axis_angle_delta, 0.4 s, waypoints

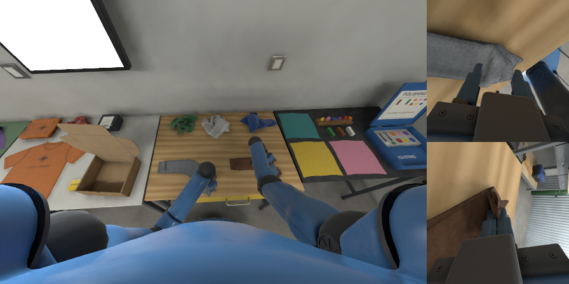R 431 -372 828, -58 -58 -56, -45 -34 82, 6. L 343 28 841, 0 0 -100, -78 -63 0, 50. Base. Head 0 56. Camera 101 0 1642, 56 0 -83, 0 -100 0

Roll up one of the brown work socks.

right position: 0.3 0.2 0.1; rotation: -0.35 0.94 0.07 0.1; gripper: 1.9
base: 0.0 0.0 0.0
